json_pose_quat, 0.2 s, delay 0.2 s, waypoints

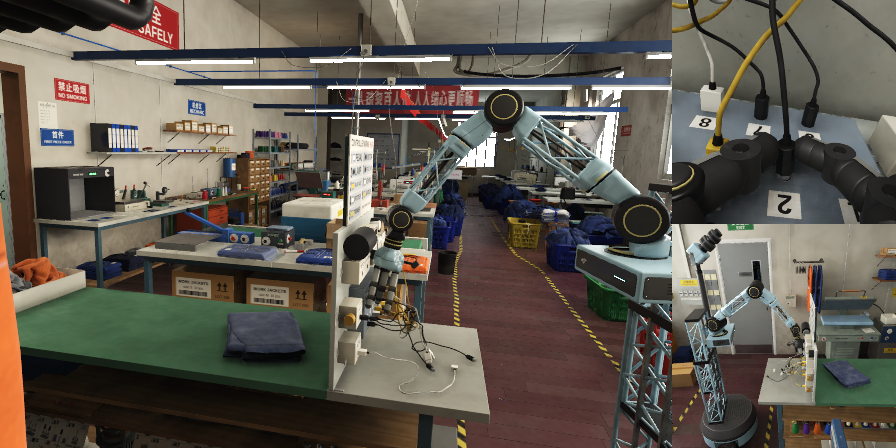R 791 -158 213, 21 0 -98, 5 100 1, 9, tips 0 -16 174, 30 94 177, 0 17 177, -30 97 176. Base. Camera 876 1412 702, 4 -99 -15, -100 -5 3
{"arm": {"position": [0.791, -0.158, 0.213], "rotation": [0.104, 0.026, 0.994, 0.000], "gripper": 0.009, "thumb": [0.000, -0.016, 0.174], "index": [0.030, 0.094, 0.177], "middle": [0.000, 0.017, 0.177], "ring": [-0.030, 0.097, 0.176]}, "base": [0.000, 0.000, 0.000]}

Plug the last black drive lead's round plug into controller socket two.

{"arm": {"position": [0.795, -0.155, 0.213], "rotation": [0.107, 0.026, 0.994, 0.000], "gripper": 0.000, "thumb": [0.000, 0.003, 0.166], "middle": [0.000, -0.015, 0.160], "ring": [-0.030, 0.096, 0.176]}}
